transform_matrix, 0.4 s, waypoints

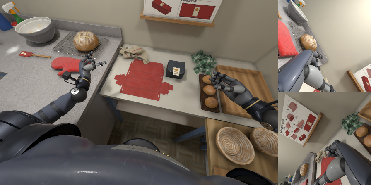R 465 -246 269, 23 97 4, 94 -21 -28, 92, tips 15 -12 123, 19 106 124, 4 85 124, -13 93 123, -28 99 105. L 500 337 244, 87 -49 8, -49 -87 3, 72, tips 15 12 123, 15 -105 124, 6 -44 74, -10 -40 66, -21 -39 60. Base. Camera 115 15 635, 49 12 -86, 23 -97 0
right matrix: 0.264 0.937 0.228 0.465 -0.098 -0.209 0.973 -0.246 0.960 -0.279 0.036 0.269; gripper: 0.092; thumb: 0.015 -0.012 0.123; index: 0.019 0.106 0.124; middle: 0.004 0.085 0.124; ring: -0.013 0.093 0.123; little: -0.028 0.099 0.105
left matrix: -0.055 -0.490 0.870 0.500 0.061 -0.871 -0.487 0.337 0.997 0.026 0.077 0.244; gripper: 0.072; thumb: 0.015 0.012 0.123; index: 0.015 -0.105 0.124; middle: 0.006 -0.044 0.074; ring: -0.010 -0.040 0.066; little: -0.021 -0.039 0.060
base: 0.000 0.000 0.000

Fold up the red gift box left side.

right gripper: 0.071; index: 0.016 0.106 0.124; middle: 0.006 0.044 0.075; ring: -0.011 0.039 0.067; little: -0.021 0.039 0.063
left index: 0.015 -0.106 0.124; middle: 0.006 -0.044 0.075; ring: -0.010 -0.040 0.067
